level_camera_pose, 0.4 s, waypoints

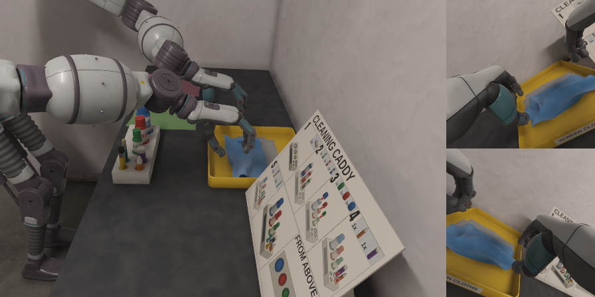R 55 499 787, 35 94 2, 94 -35 1, 48, tips 21 24 153, 30 92 154, 6 92 154. L 46 498 989, 35 94 0, -94 35 -3, 47, tips 21 -24 153, 29 -92 155, 6 -92 154. Base. Camera 611, 3 54 84, 100 -6 0
R514625447535594502594465501048t500500500i500500500m500500500 L511625497535594500406535497047t500500500i500500500m500500500 B500500500

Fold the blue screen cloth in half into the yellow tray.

R515625447534594502594466501043t500504500i500498500m500497500 L512624497535594500406535497047t500501501m500499500
